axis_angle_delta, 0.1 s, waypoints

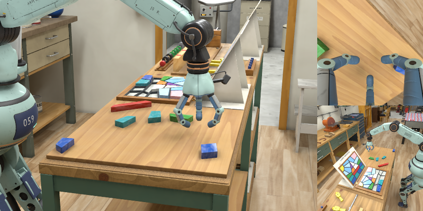R 646 -78 58, 4 1 -100, 16 -99 -1, 55, tips 0 -35 136, 31 18 138, -31 18 137. Base. Camera 855 -1368 519, -23 93 -30, 97 25 0

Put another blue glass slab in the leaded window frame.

position: 1.9 -5.1 0.0; rotation: -0.20 -0.31 -0.93 0.7; gripper: 5.5; thumb: 0.0 0.0 0.0; index: 0.0 0.0 0.0; middle: 0.0 0.0 0.0
base: -0.1 0.0 0.0
